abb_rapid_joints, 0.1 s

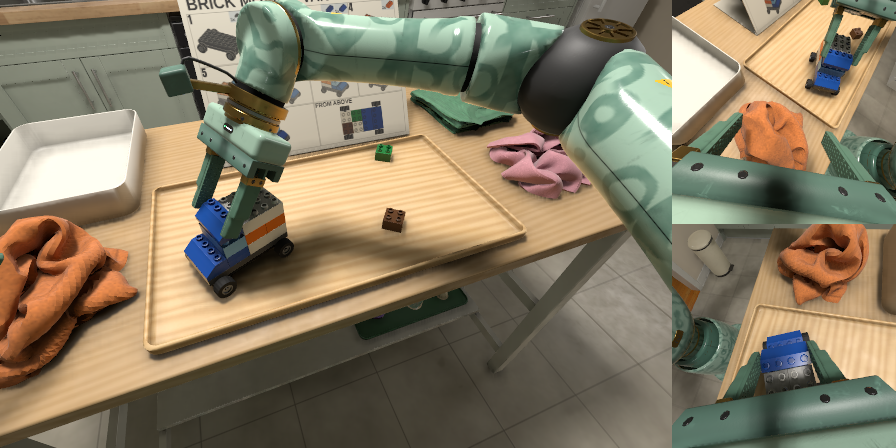R joints 116 23 -94 81 -76 84 -84, 552 7 104, -23 54 -81, 92 39 0, 63. L joints 109 65 -76 106 -93 83 -49, 562 232 149, 26 -56 -79, -91 -40 -1, 110. Torso joints 167. Base. Head -21 45. Camera 224 -29 380, 66 -25 -71, -35 -94 0
T_ROB_R: MoveAbsJ [115.8,22.7,-94.0,81.0,-75.5,83.6,-84.4], vmax, fine, tool0;
T_ROB_R: g_MoveTo 62.6;
T_ROB_L: MoveAbsJ [109.4,65.2,-76.1,106.2,-92.9,82.7,-49.0], vmax, fine, tool0;
T_ROB_L: g_MoveTo 110.0;
Set_torso [167.2];
Set_base [0.0,0.0,0.0];
Set_head [-20.8,45.1];

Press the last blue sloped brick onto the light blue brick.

T_ROB_R: MoveAbsJ [115.6,22.7,-94.0,80.8,-75.4,83.8,-84.8], vmax, fine, tool0;
T_ROB_R: g_MoveTo 48.5;
Set_base [0.1,0.0,0.0];
Set_head [-20.8,45.3];
